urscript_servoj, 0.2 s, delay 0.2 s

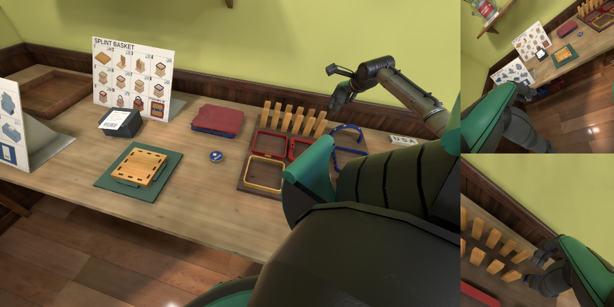R joints 128 121 -114 83 56 -61 28, 247 -780 167, 0 0 -100, 50 -86 0, 20, tips 15 30 124, 24 64 125, 6 65 125, -10 40 66, -22 39 60. L joints -14 94 58 86 119 -103 -37, 361 457 487, 0 1 -100, -66 75 1, 96, tips 15 12 123, 21 -106 124, 4 -106 125, -13 -107 122, -28 -104 102. Torso joints 310. Base. Head -44 45. Camera 85 -57 566, 47 -49 -73, -69 -72 4
servoj([2.2390, 2.1102, -1.9969, 1.4407, 0.9699, -1.0593, 0.4944]) # right
rq_move(202) # right
set_thumb([0.015, 0.030, 0.124]) # right
set_index([0.024, 0.064, 0.125]) # right
set_middle([0.006, 0.065, 0.125]) # right
set_ring([-0.010, 0.040, 0.066]) # right
set_little([-0.022, 0.039, 0.060]) # right
servoj([-0.2393, 1.6347, 1.0092, 1.5090, 2.0769, -1.8005, -0.6382]) # left
rq_move(0) # left
set_thumb([0.015, 0.012, 0.123]) # left
set_index([0.021, -0.106, 0.124]) # left
set_middle([0.004, -0.106, 0.125]) # left
set_ring([-0.013, -0.107, 0.122]) # left
set_little([-0.028, -0.104, 0.102]) # left
set_torso([0.310])
set_base([0.000, 0.000, 0.0000])
set_head([-0.7650, 0.7780])

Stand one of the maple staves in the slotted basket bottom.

servoj([2.2631, 2.1184, -2.0965, 1.4434, 0.9421, -0.9917, 0.5399]) # right
set_index([0.024, 0.065, 0.126]) # right
set_little([-0.021, 0.039, 0.060]) # right
set_base([0.000, 0.000, 0.0003])
